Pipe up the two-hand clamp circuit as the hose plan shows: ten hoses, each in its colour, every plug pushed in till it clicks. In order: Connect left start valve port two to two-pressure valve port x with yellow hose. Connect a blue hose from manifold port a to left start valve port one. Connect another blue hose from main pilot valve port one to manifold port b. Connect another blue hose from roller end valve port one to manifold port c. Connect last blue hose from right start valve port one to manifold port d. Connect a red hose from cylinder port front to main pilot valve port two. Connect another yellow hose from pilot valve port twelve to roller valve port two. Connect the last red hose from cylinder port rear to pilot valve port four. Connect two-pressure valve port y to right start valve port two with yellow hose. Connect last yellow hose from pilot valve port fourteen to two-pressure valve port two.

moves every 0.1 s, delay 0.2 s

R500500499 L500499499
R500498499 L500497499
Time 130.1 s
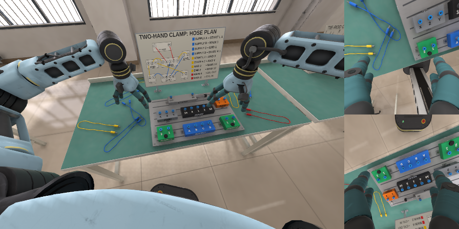C554 R555585329500600500401500517112t519434631i519566631m481566631r481434631e606524272 L459592336500600500599500483112t519566631i519434631m481434631r481566631e396547293

R500493499e499494501 L500493499e501493501
R500485499e500486501 L500486499e501486501
R500478498e500478501 L501478498e501478501
R500472498e500474501 L501472498e501474501
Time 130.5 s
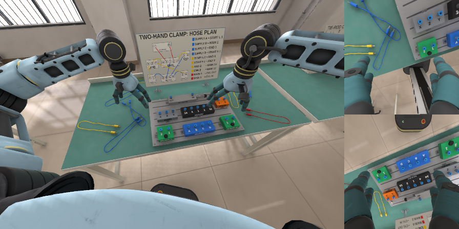C554 R555585329500600500401500517112t519434631i519566631m481566631r481434631e606525272 L458592336500600500599500483112t519566631i519434631m481434631r481566631e396548293

R501467498e499472500 L500467498e501471501
R501468499e499473500 L500468499e501473501
R501472499e499474501 L500472499e501475501
R500473499e499474501 L500473499e501475501
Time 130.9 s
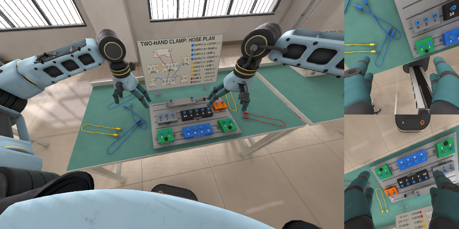C554 R555584329500600500401500517112t519434631i519566631m481566631r481434631e606525271 L459590336500600500599500483112t519566631i519434631m481434631r481566631e396547293

R500474499e499474501 L500474499e501474501
R500474498e499475501 L500474499e501474501
R500476498e499476501 L501475498e501475501
R500476498e499477501 L501476498e501476501
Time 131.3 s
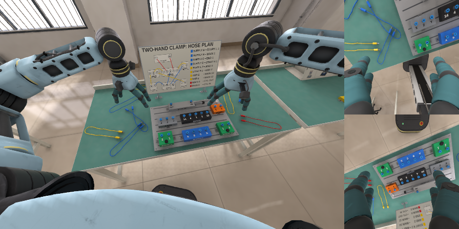C554 R555584329500600500401500517112t519434631i519566631m481566631r481434631e606523271 L458590336500600500599500483112t519566631i519434631m481434631r481566631e396546293

R500476499e499478501 L501476498e501477501
R501478499e500479501 L500478499e501479501
R501477499e500478501 L500477499e501478501
R500478499e500477501 L500478499e501477501
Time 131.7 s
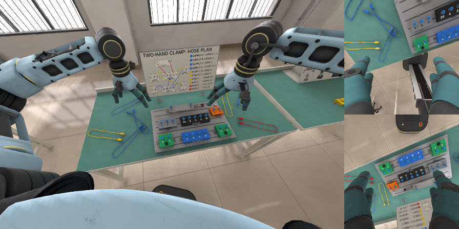C554 R555584329500600500401500517112t519434631i519566631m481566631r481434631e606524271 L459590336500600500599500483112t519566631i519434631m481434631r481566631e396547293

R500482499e499478502 L500482499e500478501
R500490498 L500489498e501486501
hold
hold
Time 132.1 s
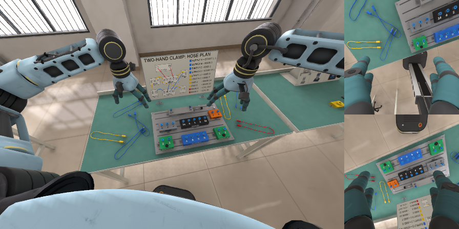C554 R555585329500600500401500517112t519434631i519566631m481566631r481434631e606524272 L459592336500600500599500483112t519566631i519434631m481434631r481566631e396547293

hold
B501501502
B505504511
B511511527
B517517543
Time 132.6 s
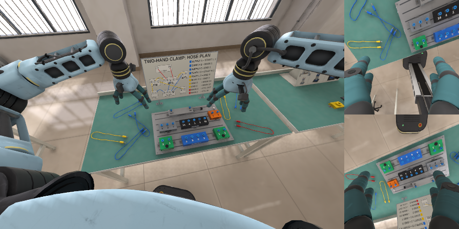C554 R555586329500600500401500517112t519434631i519566631m481566631r481434631e606524272 L458591336500600500599500483112t519566631i519434631m481434631r481566631e395547294

B521523556
L494502503 B524526564
B526528567
B526527566
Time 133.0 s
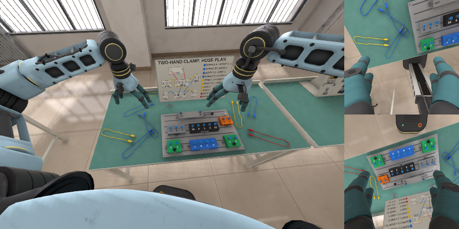C554 R555586329500600500401500517112t519434631i519566631m481566631r481434631e602524277 L458592336500600500599500483112t519566631i519434631m481434631r481566631e391547293

B523524559
B518519548
B512513534
B506506517
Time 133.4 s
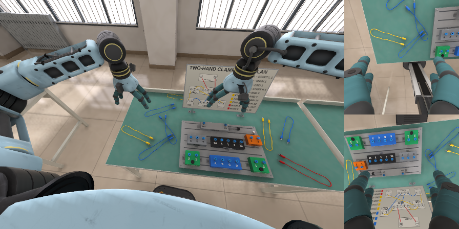C554 R555585328500600500401500517112t519434631i519566631m481566631r481434631e608524270 L459592335500600500599500483112t519566631i519434631m481434631r481566631e396547292

hold
hold
hold
hold
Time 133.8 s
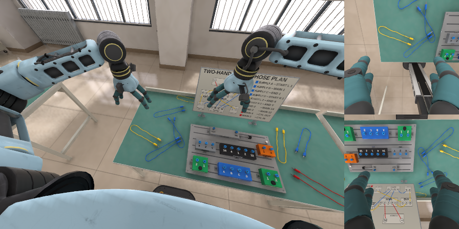C554 R556585328500600500401500517112t519434631i519566631m481566631r481434631e607524271 L459591335500600500599500483112t519566631i519434631m481434631r481566631e396547293

hold
hold
hold
hold
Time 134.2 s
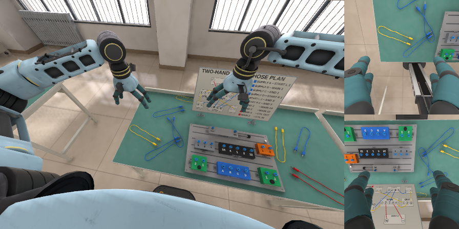C554 R555586329500600500401500517112t519434631i519566631m481566631r481434631e607524271 L459592336500600500599500483112t519566631i519434631m481434631r481566631e396547293

hold
hold
hold
hold
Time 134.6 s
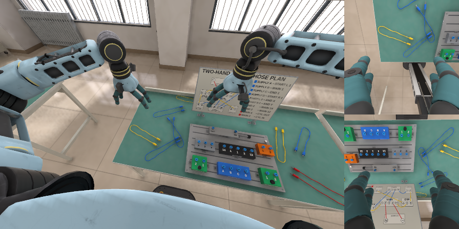C554 R555585329500600500401500517112t519434631i519566631m481566631r481434631e606524272 L458592336500600500599500483112t519566631i519434631m481434631r481566631e395547293

R498500498500500501500
R491503496499498506500
R478508493497496513500
R463511490495494522500e503515505
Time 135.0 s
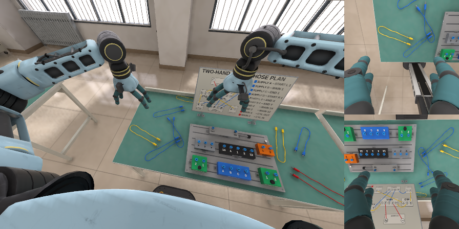C554 R554586328498600499401498516112t519434631i519566631m481566631r481434631e607524271 L459592336500600500599500483112t519566631i519434631m481434631r481566631e396547293

R448511487494493532500e504521506
R435506486493493542500e506527505
R427497488494497550500e508534504
R427484495495503557500e510541502
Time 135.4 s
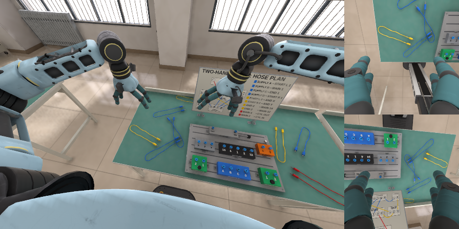C554 R540589325471595492405472511112t519434631i519566631m481566631r481434631e608531273 L459592336500600500599500483112t519566631i519434631m481434631r481566631e396547293

R435471507496513561500e512547498
R451464525497524561500e512551495
R476467545495537557500e511554490
R505483563490549549500e511556484
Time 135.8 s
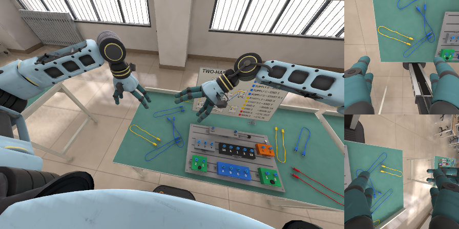C554 R510581326412547493453415522112t519434631i519566631m481566631r481434631e611546274 L459592336500600500599500483112t519566631i519434631m481434631r481566631e396547293

R533512569480558538500e511558477
R551546556465561526500
R556573528451557519500
R556581500445551514500
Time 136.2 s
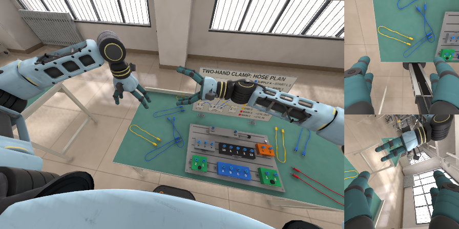C554 R514578347409506541515412546112t519434631i519566631m481566631r481434631e615564267 L459592336500600500599500483112t519566631i519434631m481434631r481566631e396547293

R556573486448545507500e507535462
R557554483456538498500e503526470
R555538481462528490500e500520479
R551525475465518486500e499514486
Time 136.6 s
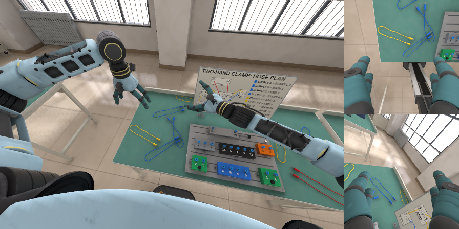C554 R538607350449540576564459565112t519434631i519566631m481566631r481434631e619577254 L458591336500600500599500483112t519566631i519434631m481434631r481566631e395547294

R544516466466508485500e499511489
R536509457467500486500e498509491
R529504452469493489500e498508493
R522500450472489492500e498507494
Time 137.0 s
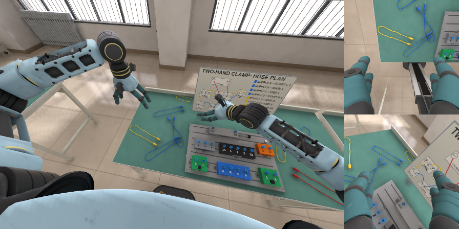C554 R553614341469572562569473567112t519434631i519566631m481566631r481434631e619581248 L459592336500600500599500483112t519566631i519434631m481434631r481566631e396547293

R517496453476488495500e498506495
R513494459480488496500e498505497
R510494467485489497500e498504498
R507495476489492498500e499503500
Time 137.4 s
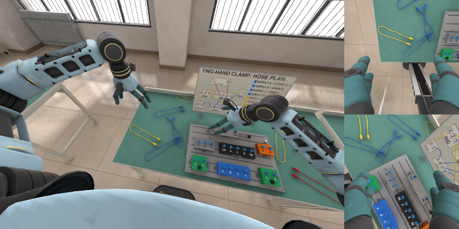C554 R561615324471590532558490581112t519434631i519566631m481566631r481434631e619583245 L459592336500600500599500483112t519566631i519434631m481434631r481566631e395547294

R504496486493495499500e499502501
R502498493
hold
hold
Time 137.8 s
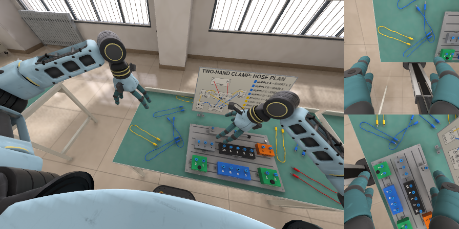C554 R564613316470594517550500587112t519434631i519566631m481566631r481434631e619584244 L459592336500600500599500483112t519566631i519434631m481434631r481566631e396547294

hold
hold
hold
R500499498
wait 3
R493497498502499503500t500510500i500491500m500491500r500510500 L502502498500506500500t500490500i500510500m500510500r500490500
R485494499505498507500t500512500i500488500m500488500r500512500 L504506498500513500500t500488500i500512500m500512500r500488500
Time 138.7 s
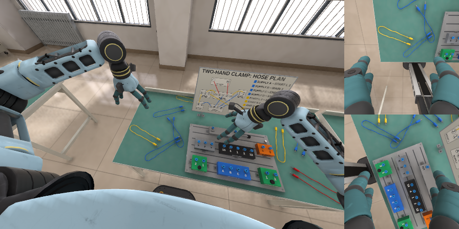C554 R564613316470594517550500587112t519434631i519566631m481566631r481434631e619584244 L459592336500600500599500483112t519566631i519434631m481434631r481566631e396547293

R473490499508497513500t500511500i500489500m500489500r500511500 L508512497500523500500t500489500i500511500m500511500r500488500
R464487500510496518500t500511500i500489500m500489500r500511500 L510516496500532500500t500489500i500511500m500511500r500489500
R459485500511496521500t500511500i500489500m500489500r500511500 L513520495500540500500t500489500i500511500m500511500r500489500
R458485500511495521500t500511500i500489500m500489500r500511500 L514523494500546500500t500489500i500511500m500511500r500489500
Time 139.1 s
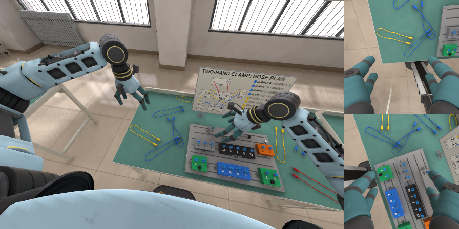C554 R557611316461589521547500588093t519446631i519555631m481555631r481445631e618586242 L460595336500600500594500465092t519554631i519445631m481445631r481554631e397548295

R465487500509496518500t500511500i500489500m500489500r500511500 L514525493500549499500t500489500i500511500m500511500r500489500
R474490500507497514500t500511500i500489500m500489500r500511500 L513525492500549499500t500489500i500511500m500511500r500489500e507506506
R486495500t500511500i500489500m500489500r500511500 L512524492501549499500t500489500i500511500m500511500r500489500
R494498499502499504500t500512500i500489500m500489500r500511500 L511524491501550500500t500488500i500511500m500511500r500489500
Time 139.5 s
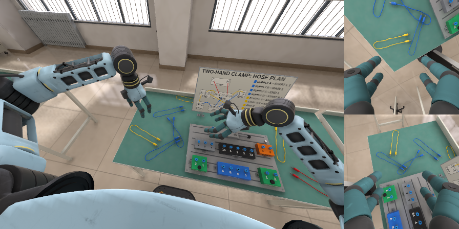C554 R542605317438573529542500591063t519462631i519541632m481541632r481459632e616590240 L466604334500600499553499415063t519538631i519459632m481459632r481541631e399551297

R498499499t500512500i500489500m500489500r500512500 L510524490500550500500t500488500i500512500m500512500r500488500
Rt500513500i500488500m500488500r500512500 L509525490500550500500t500487500i500512500m500512500r500488500
Rt500513499i500487499m500487499r500513499 L508524491500549499500t500494499i500512499m500512499r500488499
Rt500506499i500487499m500487499r500513499 L507525491500549499500t500495499i500506499m500506499r500494499e503506502
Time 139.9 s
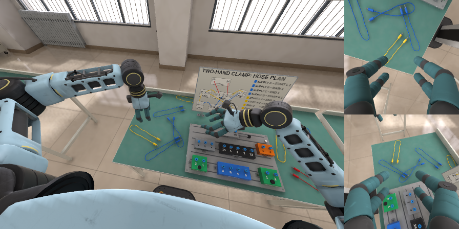C554 R541604317436571529542500591040t519474632i519530632m481530632r481470632e615591240 L469612331499600500501500400039t519526632i519470632m481470632r481529632e401554299

Rt500505500i500494500m500494500r500506500 L505525491500550500500t500499499
Rt500502500i500495500m500495500r500505500 L504525491500550500500t500493498i500509497m500509497r500492497
Rt500504499i500495498m500495498r500505498 L503526493500550500500t500499500i500503500m500503500r500498500
Rt500511495i500483493m500483493r500517493 L502527494500549499500t500493498i500512496m500512496r500488496
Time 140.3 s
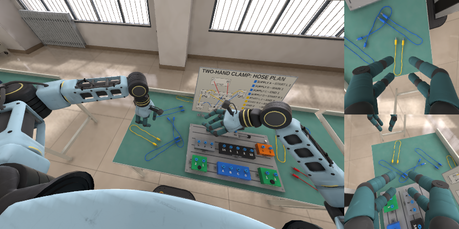C554 R540605317435571529542500591019t519484631i519518631m481518631r481482631e615591239 L472622328500600500442500418025t519520631i519478631m481478631r481521631e402557299

Rt500504499i500494498m500494498r500506498 L502528495500549499500t500502501i500498501m500498501r500502501
R500499499t500507498i500489496m500489496r500511496 L501528496500550500500r500502501e505506503
Rt500493503i500507504m500507504r500492504 L501528497500550500500m500495502e506504504
Rt500494502 L501529498501550500500t500502501
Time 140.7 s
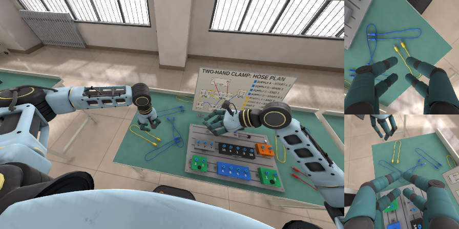C554 R541605317436571529542500591001t519491629i519508628m481508628r481493628e615591240 L473633326500600500403500475017t519517630i519484630m481484630r481517630e404560300

Rr500492503 L501530499501550500500i500499501r500501501
Rm500504501 L501531500500550500500
L502531502500550500500
Ri500501500 L503532503500549499500
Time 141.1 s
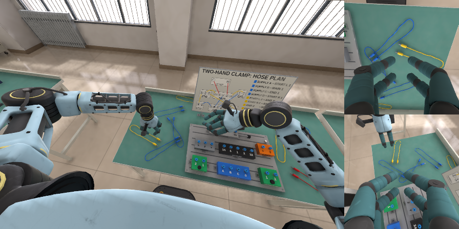C554 R541605317436571529542500591012t519486631i519514631m481514631r481486631e615591240 L473643326500600500404500529022t519519631i519481631m481481631r481519631e406563301

L504532504501549499500e515508507
L505533505501550500500
L506533506501550500500
L507533506501550500500
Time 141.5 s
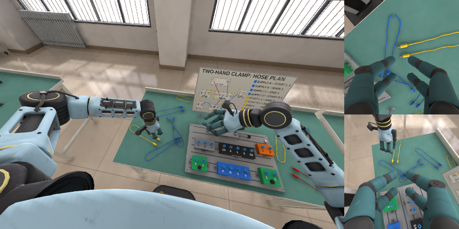C554 R541605317436571529542500591013t519485631i519515631m481515631r481485631e615591239 L475655328500600499439501580022t519519631i519481631m481481631r481519631e411566304

L508533506501550499500
L509534506501549499500
L511534506500546500500
L511533505501541500500e528514505
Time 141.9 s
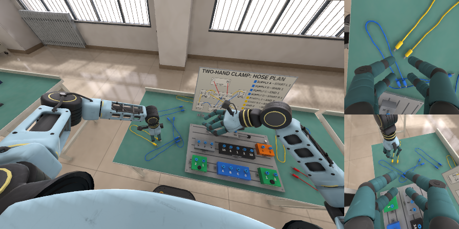C554 R541605317436571529542500591014t519485631i519515631m481515631r481485631e615591239 L477667331500600499498501600022t519519631i519481631m481481631r481519631e419572306

L511528504501532500500
L509522502501522499500
L505513500501512499500
hold
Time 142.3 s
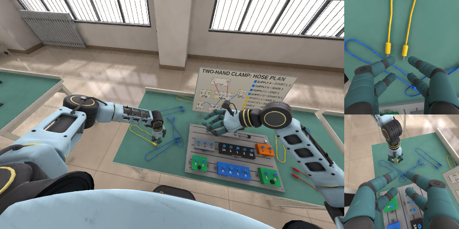C554 R541605317436571529542500591014t519485631i519515631m481515631r481485631e615591239 L481679333500600499545501589022t519519631i519481631m481481631r481519631e428576307

hold
hold
hold
hold
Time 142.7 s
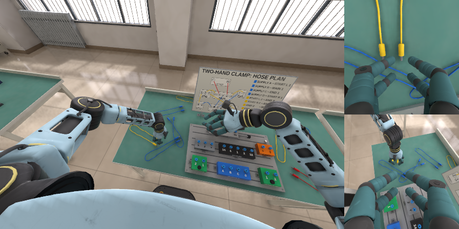C554 R541605317435571529542500591014t519485631i519515631m481515631r481485631e615591239 L482681333500600500551500586022t519519631i519481631m481481631r481519631e429577307

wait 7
L499507498
L498515498
L498519498
L499518499500499500500
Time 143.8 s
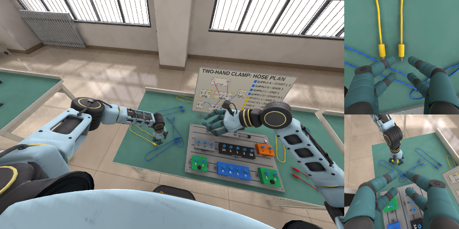C554 R541605317435571529542500591014t519485631i519515631m481515631r481485631e615591239 L482685333500600500551500586022t519519631i519481631m481481631r481519631e429579307

L499515499
L499512499t500495500i500505500m500504500r500495500
L500507498
L500503499t500495500i500505500r500495500
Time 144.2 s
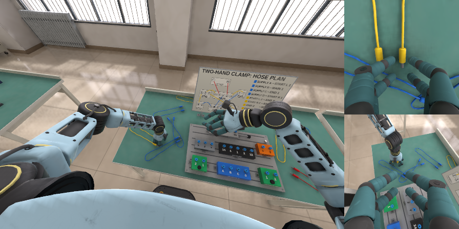C554 R541605317436571529542500591014t519485631i519515631m481515631r481485631e615591239 L482690333500600499550500587021t519518631i519481631m481482631r481518631e432583305

Lt500495500i500505500m500504500r500495500
Lt500495500i500505500m500504500r500495500
Lt500495500i500505500m500504500r500495500
Lt500500499i500501500m500504501r500495500
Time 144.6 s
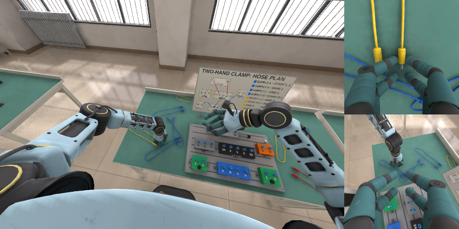C554 R541605317435570529542500591014t519485631i519515631m481515631r481485631e615591240 L482690333500600500550500587010t519512631i519486631m481487631r481512631e433583306

Lt500501500m500504501r500495500
Lm500504501r500495500
Lm500505500r500496500
Lt500498499i500502499m500502499r500499499
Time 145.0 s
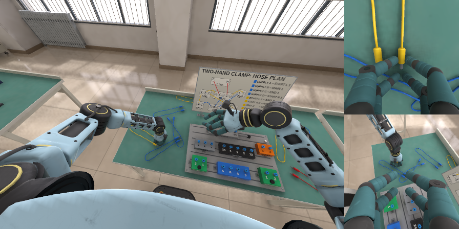C554 R541605317435570529542500591014t519485631i519515631m481515631r481485631e615591240 L482690333500600500550500587010t519513631i519487631m481490631r481507631e433583306

Lt500491496i500513494m500511494r500489494
Lt500485493i500523489m500521488r500480488
Lt500481490i500528484m500527483r500474483
L499500499t500483491i500527485m500525484
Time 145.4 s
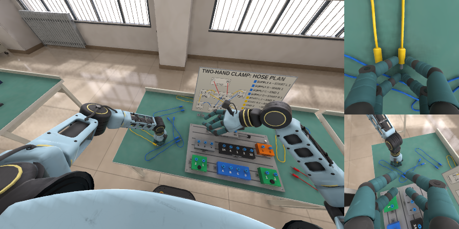C554 R541605317435571529542500591014t519485631i519515631m481515631r481485631e615591240 L482690333500600500550500587007t519511630i519488630m481493630r481504630e433583305

L499492499t500483492
L499482499500499500500r500476484
L499469500501492501500
L498461500501483501500
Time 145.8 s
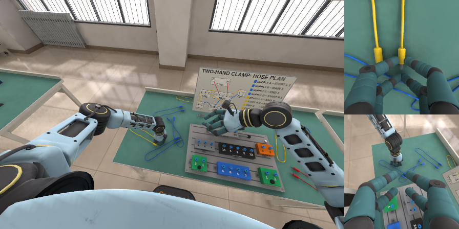C554 R541605317435571529542500591014t519485631i519515631m481515631r481485631e615591239 L482688333500600500550500587005t519510630i519489630m481494630r481504630e431581306

L497462501500471501500e486478506
L497467502500461502500e489485503
L498475502499455502500e493492501
L499482502499452501500e495496500
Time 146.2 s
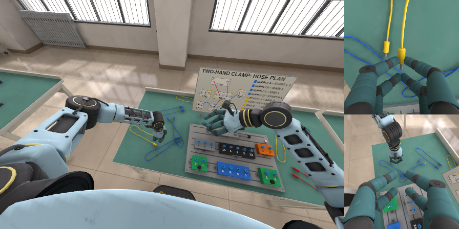C554 R541605317435570529542500591014t519485631i519515631m481515631r481485631e615591240 L481674333498600501514500599005t519511630i519489630m481494630r481504630e426574307

L499487503500452501500
L500490503500452501500
L502492503499451501500
L503493503499451500500
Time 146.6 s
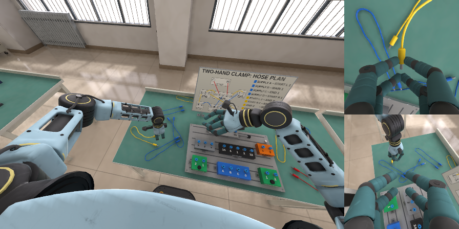C554 R541605317435571529542500591014t519485631i519515631m481515631r481485631e615591239 L481669334497600499462500592005t519511630i519489630m481494630r481504630e424573307

L504493505499451501500
R499501499 L504492506499452501500e504501501
R494506501501502501500 L505491508499452501500e506500502
R487513505501503502500 L505491509498452501500e506500502
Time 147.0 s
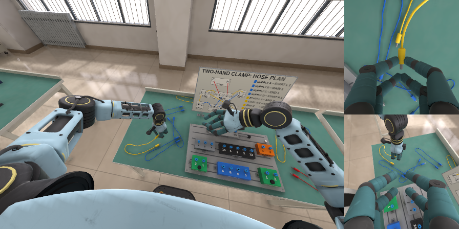C554 R540605317436570530542500591014t519485631i519515631m481515631r481485631e615591239 L482666337498600496412500547005t519511630i519489630m481494630r481504630e424575307

R476523510502506504500 L505491511497452500500e506502501
R466532515503508506500 L505491514495452500500e508503501
R457541519505511507500 L504490517493452499500e509503501
R451548521506513508500 L504490519491453498500e509503501
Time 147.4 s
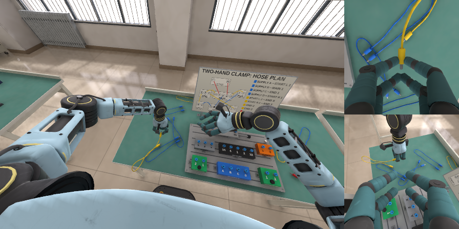C554 R533612320434567535547501588014t519485631i519515631m481515631r481485631e610597240 L484664341501600491400500496005t519511630i519489630m481494630r481504630e426575307

R448551522506514508500 L502489519491457496500e506502501
R448551522507514508500 L501490518491462495500
R451547520507513507500 L500491515493471495500
R456542516506512506500 L500494511496480496500
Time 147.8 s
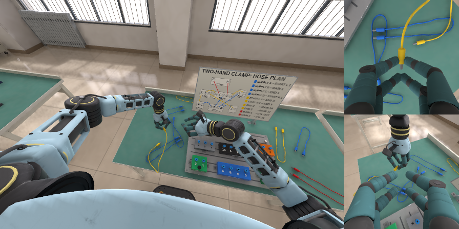C554 R513632330435557551562501579014t519485631i519515631m481515631r481485631e594609239 L486660348513598482420500440005t519511630i519489630m481494630r481504630e428576307

R466533512505509504500 L500496505498489498500
R477523508504507503500
R488513504 L501499499
hold
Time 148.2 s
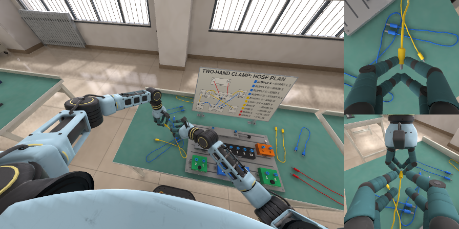C554 R502643335438550560569500572014t519485631i519515631m481515631r481485631e580615238 L486659350518597481429500429005t519511630i519489630m481494630r481504630e429576307

hold
hold
hold
hold
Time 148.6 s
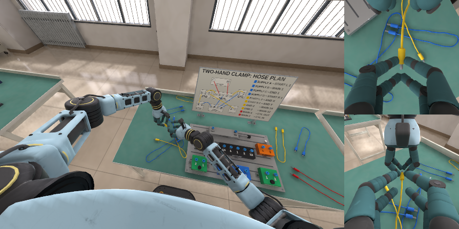C554 R501644335438550561570500571014t519485631i519515631m481515631r481485631e578616238 L486659350518597482429500429005t519511630i519489630m481494630r481504630e429576307

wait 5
R496504502
R492508506499501499500
R488513510
R486514512499502499500
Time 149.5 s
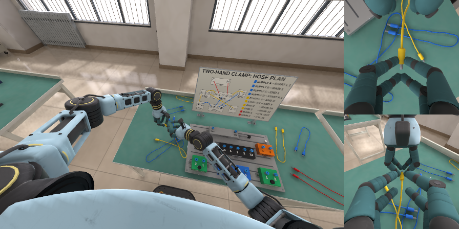C554 R500646336438550561570500571014t519485631i519515631m481515631r481485631e576616239 L486659351518597482429500429005t519511630i519489630m481494630r481504630e429576307

R488514511
R490511508
R493509506
R495507505
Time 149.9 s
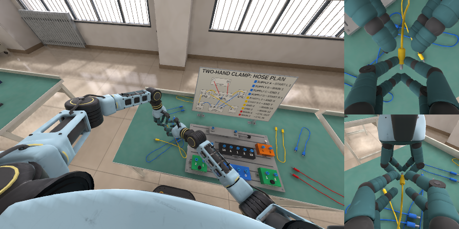C554 R496651340440551561571500570014t519485631i519515631m481515631r481485631e571616242 L486659350518597482429500429005t519511630i519489630m481494630r481504630e429576307

R497505503
hold
hold
Rt500504500i500495500m500495500r500505500
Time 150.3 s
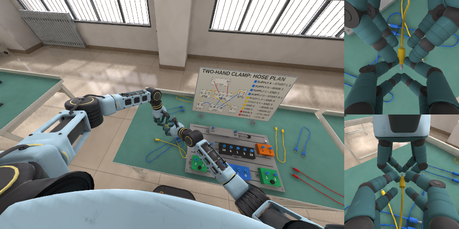C554 R494653342440551561572500570014t519485631i519515631m481515631r481485631e569616244 L486659350518597482429500429005t519511630i519489630m481494630r481504630e429576307

hold
Rt500504500i500495500
Rt500504500i500495500m500495500r500505500
Rt500504500i500495500m500495500r500505500
Rt500504500i500495500m500495500r500505500
